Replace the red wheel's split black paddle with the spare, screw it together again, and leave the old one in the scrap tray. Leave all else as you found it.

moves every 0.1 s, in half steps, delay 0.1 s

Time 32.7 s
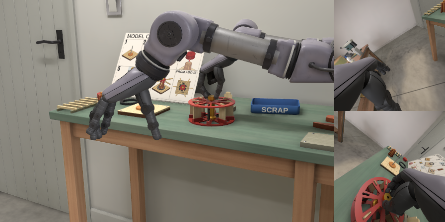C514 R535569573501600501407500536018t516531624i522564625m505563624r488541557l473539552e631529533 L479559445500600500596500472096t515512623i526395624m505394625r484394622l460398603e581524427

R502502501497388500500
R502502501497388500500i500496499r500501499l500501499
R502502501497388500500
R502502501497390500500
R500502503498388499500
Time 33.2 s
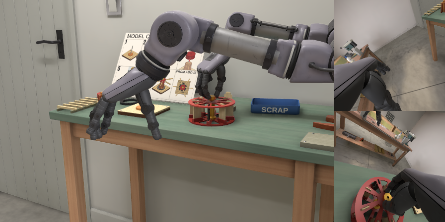C514 R535570573500600501421501439018t515531624i522564625m505564624r488543555l472540551e621520553 L479559445500600500596500472096t515512623i526395624m505394625r484394622l460398603e581524427

R500502503498390499500
R499502502498388499500
R499500502498388499500
R500498500500402497500
R501496498500422497500
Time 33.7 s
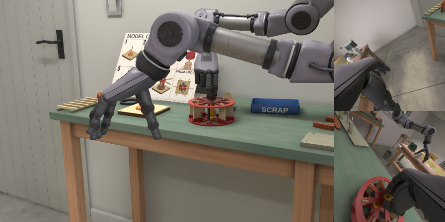C514 R535570574499600500511500401018t515532624i522565625m505564625r488543555l472540551e590503553 L479559445500600500596500472096t515512623i526395624m505394625r484394622l460398603e581524427

R501496498500452497500
R501494498500478497500
R501492498
hold
Rt501503499i500498500m500496499r500500501
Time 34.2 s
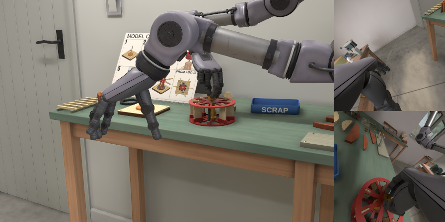C514 R535568574500600500540500408011t514536623i522562624m505563625r488543555l472540551e583497551 L479559445500600500596500472096t515512623i526395624m505394625r484394622l460398603e581524427

Rt501502500m500497499r500500502l500500501
Rt502503499
Rt502504499i500499500m500496499
R500502500t502505499r500500499
Rl500500499
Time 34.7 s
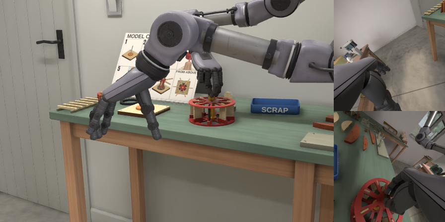C514 R535568574500600500540500408010t515537623i522561625m505563625r488543557l472540552e583497551 L479559445500600500596500472096t515512623i526395624m505394625r484394622l460398603e581524427

Ri500499499
R501500498500512500500
R501494498500538500500
R502488501500552500500
R503484502500556500500t500503499
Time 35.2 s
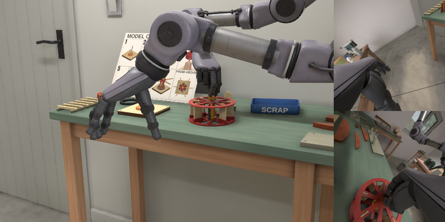C514 R535567574500600500518500402004t516541622i522560624m505559624r488543556l472540551e590503553 L479559445500600500596500472096t515512623i526395624m505394625r484394622l460398603e581524427

R507484500500556500500t499491503i500501502m500502502r500498507l501498506
R520488499499552502500t499491503
R519494501499534502500i500501501m500502501
Rr500499505l500499504
Rt500499500
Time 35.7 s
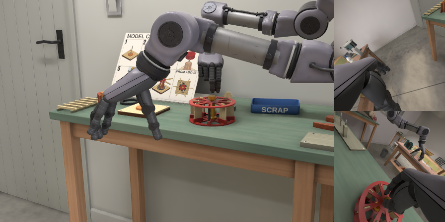C514 R538564574500600500482500402013t515533625i522561625m505561625r489540563l473538557e606513556 L479559445500600500596500472096t515512623i526395624m505394625r484394622l460398603e581524427

hold
hold
R496500499505520486500t500498500i500502500m500502500
R494500498508540471500t500495500i501506500m500506500
R492500497510548465500t500492500i501508500m500508500
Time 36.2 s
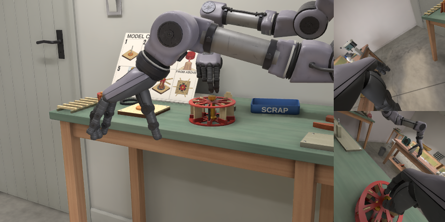C514 R538564574511599502468505405018t515531625i522563625m505563625r489540566l473537559e604512555 L479559445500600500596500472096t515512623i526395624m505394625r484394622l460398603e581524427

R491500499510550465500
R492502501511552464500
R492502501509552463500
R492502501512552462500
R492502501511552464500
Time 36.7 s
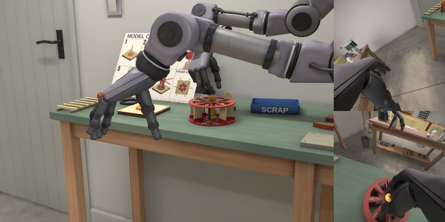C514 R537564574545589498434531432030t515524625i522570625m505569625r489540566l473537559e596509551 L479559445500600500596500472096t515512623i526395624m505394625r484394622l460398603e581524427

R493502503511552464500
R495502504511552464500
R493504503511552464500
R497504505511552464500
R500504503515552469500m500503501
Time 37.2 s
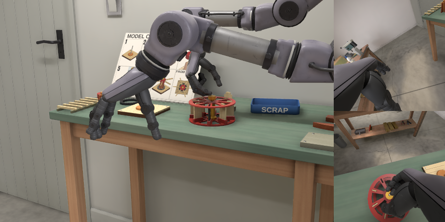C514 R536564574567571477426561473029t515524625i523570625m505568624r489540566l473537559e587501550 L479559445500600500596500472096t515512623i526395624m505394625r484394622l460398603e581524427

R503506502521554473500
R502506501525554479500m500504502
R502504504527556480500m500505502
R503504502525556479500m500506503
R502504501525556479500m500506502
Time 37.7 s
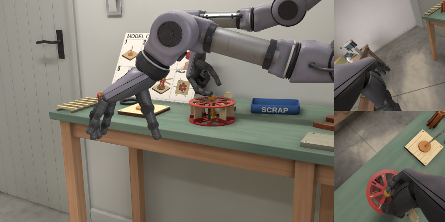C514 R536564574563564456440576525029t515524625i522569625m505567625r489540566l473537559e587504547 L479559445500600500596500472096t515512623i526395624m505394625r484394622l460398603e581524427

R502502501525554479500m500506502
R504502501525556479500m500506502
R504502501525556479500i500502501
R504502501525556479500
R502502501525554479500i500504501m500498499
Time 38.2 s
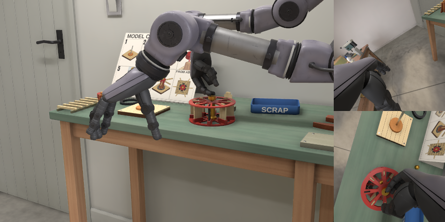C514 R535564574549565442480573565031t515524625i522567625m505574627r489540566l473537559e586504544 L479559445500600500596500472096t515512623i526395624m505394625r484394622l460398603e581524427

R503502500527556480500m500497499
R504500498532554486500i501506501m500497499
R504498498538550495500i501506501m500498499
R505498496540550499500i501506501
R503498495540552499500i501506501
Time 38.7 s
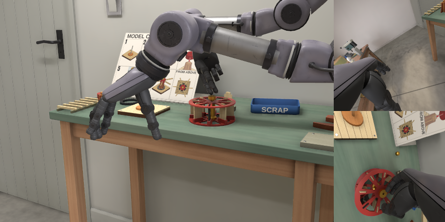C514 R535564574525580445525549583032t515524625i523572626m505570625r489540566l473537559e588508539 L479559445500600500596500472096t515512623i526395624m505394625r484394622l460398603e581524427

R503498495540550499500i500499500
R502498494540552499500
R502498494539550501500i500497499
R499498494540550499500
R500500493540550499500
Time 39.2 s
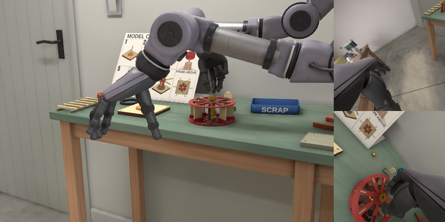C514 R535564574505596472564519574031t515524625i523570625m505570625r489540566l473537559e589511531 L479559445500600500596500472096t515512623i526395624m505394625r484394622l460398603e581524427

R499500494540550499500
R499500494534544500500
R498500496527536500500
R500502497517522500500
hold
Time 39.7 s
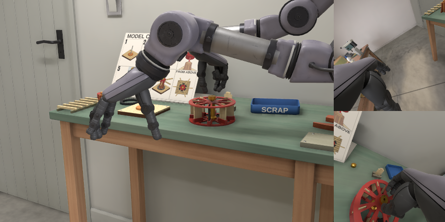C514 R534565573500600499587501549031t515524625i523570625m505570625r489540566l473537559e585509527 L479559445500600500596500472096t515512623i526395624m505394625r484394622l460398603e581524427

hold
R500500500500500500500
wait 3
R500504500500518500500
R500508500501536498500
R499510502501544498500
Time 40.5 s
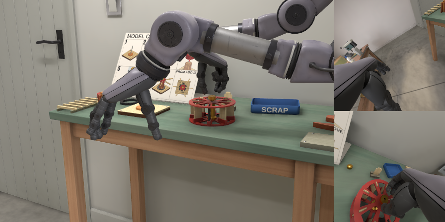C514 R534566573500600500593500537031t515524625i523570625m505570625r489540566l473537559e583506529 L479559445500600500596500472096t515512623i526395624m505394625r484394622l460398603e581524427

R500512500500540500500t500502500i500499500m500499500
R503516500500524500500t500506500i500496500m500495500
R502516501498508499500
R500510500t500505500i500496500m500495500
Rt500504500i500496500m500495500
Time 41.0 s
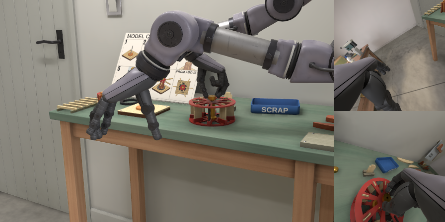C514 R535569574501600500598499518022t515529625i522566625m505565625r489540566l473537559e578499532 L479559445500600500596500472096t515512623i526395624m505394625r484394622l460398603e581524427

Rt500499500i500496500m500499500
R500502500500496500500t500502499i500501500
R498502499500478500500t501507498i500499500m500498499r500500499
R498504499499452502500t501512497i500498499m500495498r500500497l500500498
R500506500499424502500t501511497i500495498m500494497
R500504500502402501500i500494498m500493497r500500497l500500497
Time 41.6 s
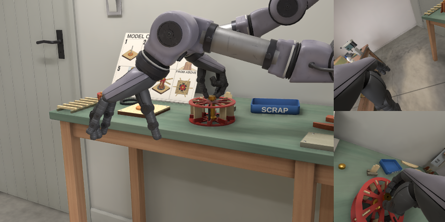C514 R534569573500600499591500542018t515532624i522565625m505565625r489540564l473537558e585508527 L479559445500600500596500472096t515512623i526395624m505394625r484394622l460398603e581524427

R501504498502392501500r500500497
R501504498502390501500m500494498l500500498
R501502498502388501500i500496499r500500497l500500498
R501502498502390501500
R501504498502392501500m500495499r500501497l500501498
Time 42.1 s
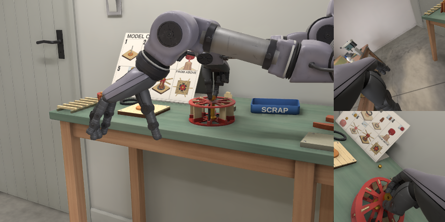C514 R534569573500600500513500599018t515531624i522564625m505564625r489540560l473537555e609525516 L479559445500600500596500472096t515512623i526395624m505394625r484394622l460398603e581524427

R501502498502388501500
R501502498500390500500
R502502501499392502500t500511497r500501498l500501498
R502502501499390502500
R500502500499390502500
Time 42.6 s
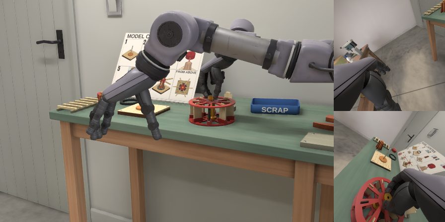C514 R535569573501600500422500562018t515531624i522564625m505564625r488541557l473539552e628530525 L479559445500600500596500472096t515512623i526395624m505394625r484394622l460398603e581524427

R500502500499390502500r500502499l500501499
R500502500499390502500
R500502500497388500500
R500502500497388500500
R500502500497390500500
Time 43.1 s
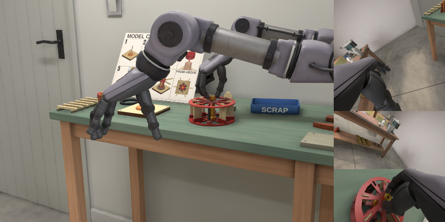C514 R535569573500600502406501465018t515531624i522564624m505563625r488543555l472540551e627524549 L479559446500600500596500472096t515512623i526395624m505394625r484394622l460398603e581524427

R500502500496392499500
R499502502496390499500
R498502499498390499500
R498502499498390499500
R498500499498394499500
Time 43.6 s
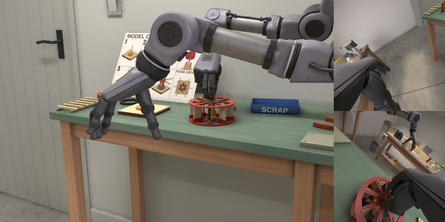C514 R535570574499600501481501402018t515531624i522564625m505564625r488543555l472540551e599509554 L479559446500600500596500472096t515512623i526395624m505394625r484394622l460398603e581524427

R500498497498412499500
R500496497500436497500
R500494497500464497500
R500492497501486498500
Rt501509498i500497500
